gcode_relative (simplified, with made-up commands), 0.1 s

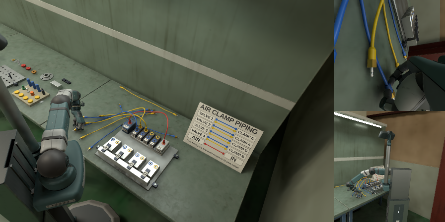R 84 490 5, -45 -27 -85, 51 -86 0, 1, tips 18 35 106, 19 58 107, 6 43 66. Base. Camera 300 -563 1156, 27 66 -70, 95 -30 9

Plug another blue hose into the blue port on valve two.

G91 G1 X-0.9 Y-8.3 Z14.2 A-0.3 B0.2 C0.6 S0.0
M100 (thumb) -0.9 -2.9 3.2
M100 (index) -1.3 2.5 2.4
M100 (middle) 0.0 1.0 -1.9
